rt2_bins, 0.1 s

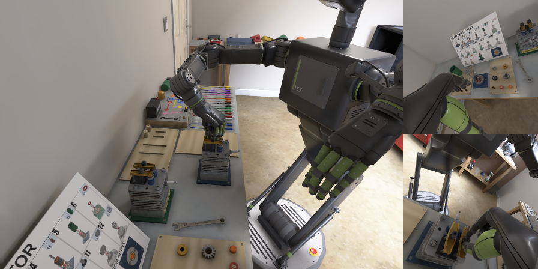R 441 -66 178, 0 1 -100, -77 64 1, 3, tips 15 34 125, 16 60 127, 6 43 74, -10 40 66, -22 39 59. L 405 345 339, 0 0 -100, -100 0 0, 96, tips 15 12 123, 21 -106 124, 4 -106 125, -13 -107 122, -28 -104 102. Base. Camera 780 530 652, -36 -74 -56, -90 43 2

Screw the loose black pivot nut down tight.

0 128 128 128 128 128 113 255 128 132 127 129 124 127 128 128 127 128 128 128 129 128 127 128 128 128 128 128 128 0 128 128 128 128 128 128 128 128 128 128 128 128 128 128 128 128 128 128
